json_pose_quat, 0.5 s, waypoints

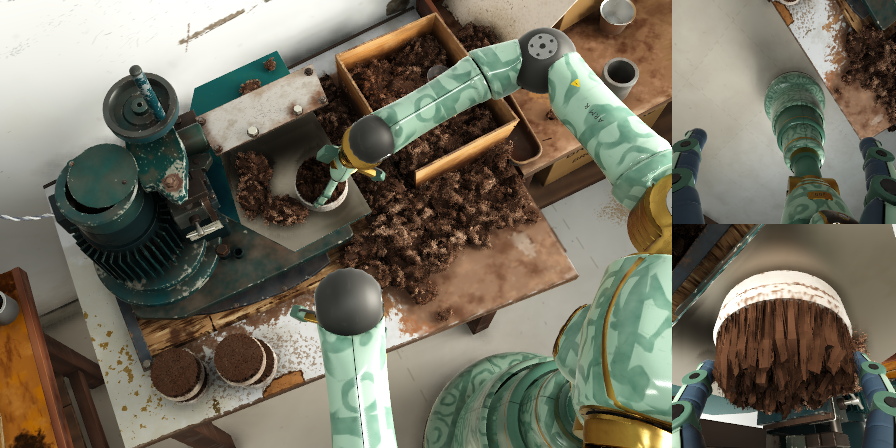R 516 -177 238, 46 8 -88, -17 98 0, 76, tips 0 -44 97, 0 43 98. L 357 104 466, 0 0 -100, 0 -100 0, 83, tips 0 50 96, 0 -49 97. Camera 264 283 1341, 17 -33 -93, -94 -33 -6
{"right": {"position": [0.516, -0.177, 0.238], "rotation": [0.242, -0.084, 0.966, 0.022], "gripper": 0.076, "thumb": [0.000, -0.044, 0.097], "index": [0.000, 0.043, 0.098]}, "left": {"position": [0.357, 0.104, 0.466], "rotation": [0.001, -1.000, -0.001, 0.001], "gripper": 0.083, "thumb": [0.000, 0.050, 0.096], "index": [0.000, -0.049, 0.097]}}

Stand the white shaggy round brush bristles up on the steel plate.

{"right": {"position": [0.500, -0.180, 0.262], "rotation": [0.239, -0.087, 0.967, 0.023], "gripper": 0.083, "thumb": [0.000, -0.058, 0.091], "index": [0.000, 0.059, 0.091]}}
